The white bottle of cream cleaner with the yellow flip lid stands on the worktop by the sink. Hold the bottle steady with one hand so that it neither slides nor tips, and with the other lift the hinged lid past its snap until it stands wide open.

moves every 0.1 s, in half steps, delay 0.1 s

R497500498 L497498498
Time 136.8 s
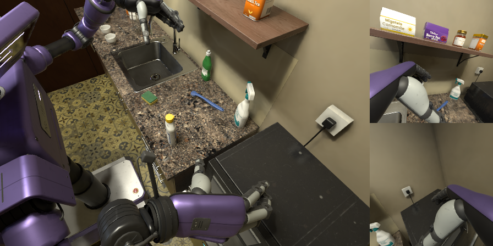C554 R537643304538561569590492457168t526481716i537682718m507683719r478684713l451681680e454693189 L475637493546564439415512449168t526518716i537318718m507317719r478316713l451319680e327677552

Le502496501
Le490476508
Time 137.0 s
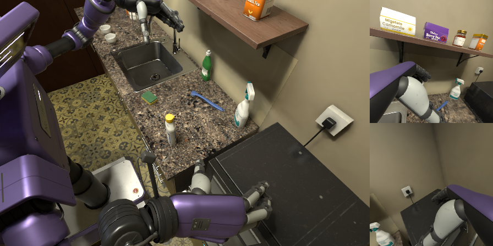C554 R537643305538561569590492457168t526481716i537682718m507683719r478684713l451681680e454693189 L475637493546564439415512449168t526518716i537318718m507317719r478316713l451319680e326676553

R497496498 Le481466512
Le479464511
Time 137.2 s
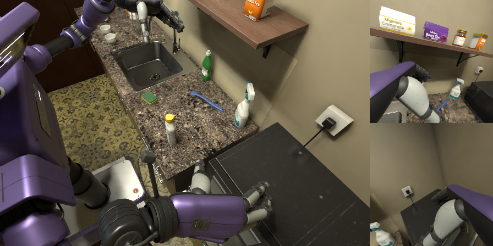C554 R537643305538561569590492457168t526481716i537682718m507683719r478684713l451681680e454693189 L475637493545565438415512449168t526518716i537318718m507317719r478316713l451319680e323672554

Le477462512
Le480464509
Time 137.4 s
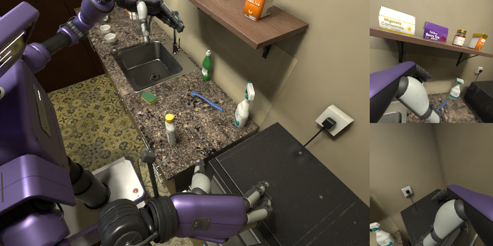C554 R537643304538561569590492457168t526481716i537682718m507683719r478684713l451681680e454693189 L475637493545565438414512449168t526518716i537318718m507317719r478316713l451319680e319667556

Le490474506
hold
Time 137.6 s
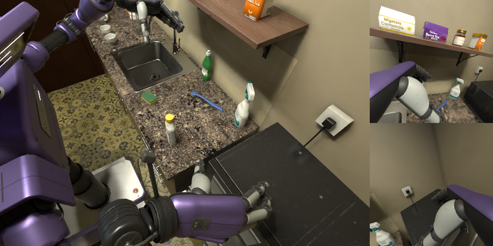C554 R537643304538561569590492457168t526481716i537682718m507683719r478684713l451681680e454693189 L475637493545565438415512449168t526518716i537318718m507317719r478316713l451319680e316663557

hold
hold
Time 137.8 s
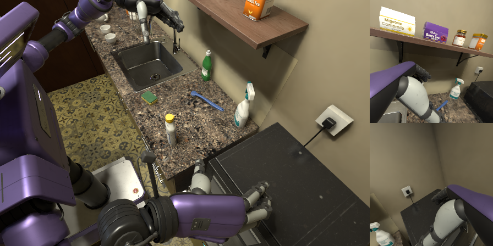C554 R537643304538561569590492457168t526481716i537682718m507683719r478684713l451681680e454693189 L475637493546564439415512449168t526518716i537318718m507317719r478316713l451319680e316662557

hold
Ri498500500m500485500r500496501
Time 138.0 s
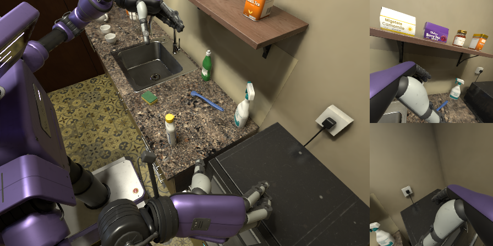C554 R537643305538561569590492457168t526481716i537682718m507683719r478684713l451681680e454693189 L475637493546564439415512449168t526518716i537318718m507317719r478316713l451319680e315662557

Ri495500500m500447489r500457500l502482508
Ri492500499m502408453r502405470l507431507
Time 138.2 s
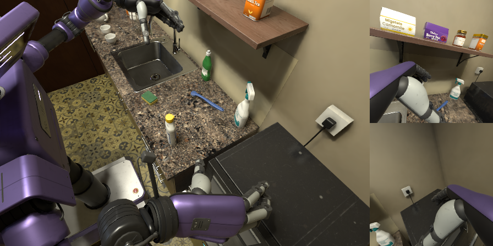C554 R537643304538561569590492457164t526482716i535682718m507662718r478672714l451677682e454693189 L475637493546564439415512449168t526518716i537318718m507317719r478316713l451319680e315662557

Ri492500499m503415427r504399425l512393470
Ri496501500m500451427r504436407l510412424
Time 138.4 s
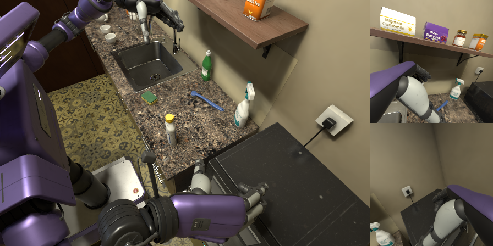C554 R537643305538561569590492458128t526482716i532680718m509592675r480589681l458608685e454693189 L475637493546564439415512449168t526518716i537318718m507317719r478316713l451319680e315662557

Rm501484458r502480442l505459426
Ri498500500m502497484r501498482l501496459
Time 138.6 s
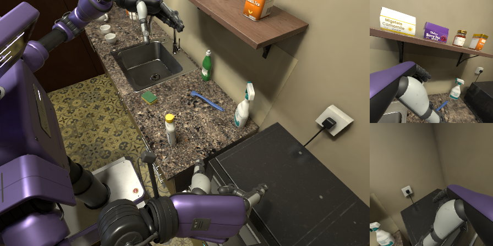C554 R537643304538561569590492457122t526481716i528683717m510577635r482570623l463566620e454692189 L475637493546564439415512449168t526518716i537318718m507317719r478316713l451319680e315662557

Rm501500495r500500496l501501490
Rr501500496l501500496
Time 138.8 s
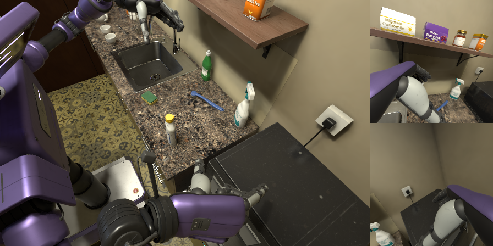C554 R537643304538561569590492457122t526481716i527682717m511576632r482569623l463567611e454692189 L475637493546564439415512449168t526518716i537318718m507317719r478316713l451319680e315662557

R495498501t500507502i500489502r500501493l500501494 L497500493t500493501i500507501m500508500r500508500l500505503
R489500507500496500500t500512502i500489502 L495502485t500489501i500512501m500512500r500512500l500509505
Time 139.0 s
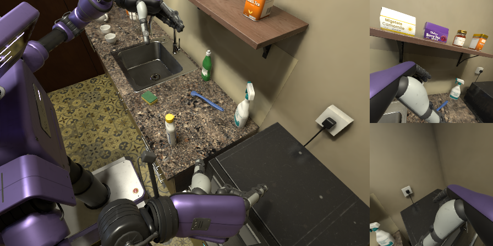C554 R536643305538561569590492457119t526482716i526679718m511577630r483569618l463567608e454692189 L475637493546564439415512449168t526517717i537320719m507319719r478318713l451320680e315662557

R483502518500492500500i500489501 L492508470500502500500t500488501i500514501m500512500r500512500
R473506530502488501500t500511500i500488500 L490514447499504502500t500487500i500511500m500512500r500512500l501508504
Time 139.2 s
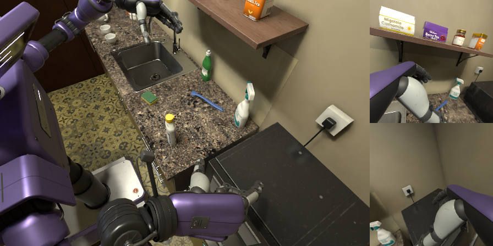C554 R535644307536561570591492460105t527492718i526670720m511577630r483570616l462568605e454693189 L474638490545564438415512449152t527508718i537330720m507328719r478327713l451327684e316663557

R463512543503482502500t500509499i500488500l501500499 L487522427496506502500t500487500i500511500m500512500r500512500l501509504
R456516555503478502500t500509500i500489500 L485530412496506502500t500488500i500511500m500512500r500512500l501509504
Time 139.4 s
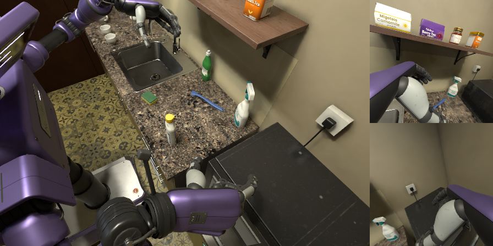C554 R531645312531561573594493466094t527498718i527661720m511577630r483570616l462568605e454694190 L473640482544564437414510451136t527499718i537337720m507336719r478335713l452332686e317664557

R451518562503474502500t500511500i500489500 L487538404497506501500t500487500i500511500m500512500r500512500l500510504
R450520564503474502500t500512500i500488500 L488544402496508502500t500488500i500511500m500512500r500512500l500510503
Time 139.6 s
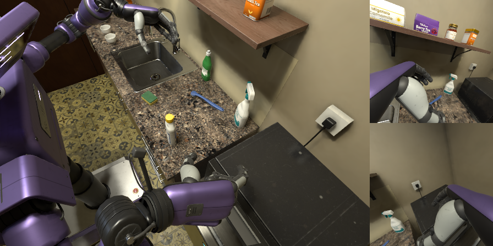C554 R526647319524561575596494474086t527504718i527655720m511577630r483570616l463568604e455695191 L472645472543563436413510452122t527492718i537344720m507343719r478342713l452338689e319666556

R450524564505474503500i500489500 L489550405497510505500t500489500i500511500m500512500r500512500l500511502
R450526564505472503500t500510500i500490500e501510505 L493552407498510503500t500490500i500511500m500512500r500512500l500512501
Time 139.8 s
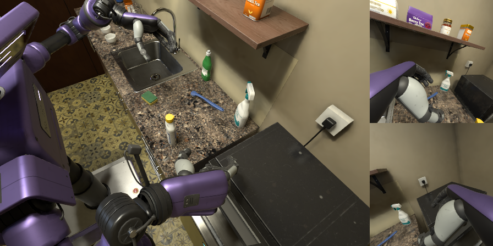C554 R520650327516561578598495483074t527512718i527647720m511577630r483570616l463568604e455696191 L471650461540563434412508454107t526484718i537351720m507351719r478350713l452346691e323669555

R453526563505472503500t500510500i500495500e501512505 L496556409496508502500t500499500i500501500m500501500r500505500l500506500
R453530563505474503500t500501500 L499562411495508504500t500488500i500506500m500503500r500505500l500505500
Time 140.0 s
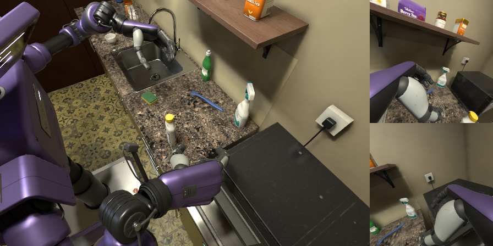C554 R514654334508561579600496493066t527517718i527642720m511577630r483570616l463568604e455697192 L470657451538563432410507456097t527480718i537357720m507357719r478357713l452353691e327672553

R453532563506474501500t500511499i501486499m500500496r500501497l500501497 L501566417496510502500t500497500m500504500r500503500l500504500
R456536562506474501500t500503500i500499500m500499500r500501500l501500500 L503570420496510502500t500497500i500504500m500505500
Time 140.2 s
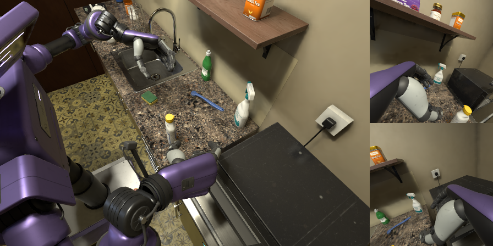C554 R509657341499560580600497503063t527519718i527639719m511577629r483570615l463568604e455699193 L471664442535563431409506459090t527474718i537359720m507357719r478358713l452355691e331676551

R456538562508474502500m500500501r500500501l500500501 L506572424496508502500t500498500i500502500m500501500
R459538562507474504500m500500502 L508578428496506502500t501484498i500508499m500503499
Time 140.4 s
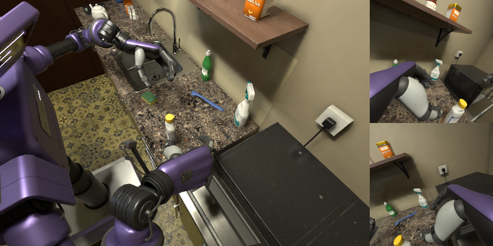C554 R504662349491559580599498513058t527523718i527639720m511576630r483571615l463568604e456701195 L471672434533562429408504461090t526476718i537360720m507359719r478359713l452357691e335682548

R461542558505476503500 L509580433496506502500t500496500i500503500m500502500
R463542555506478501500 L513578440496506502500t499504500i500499500
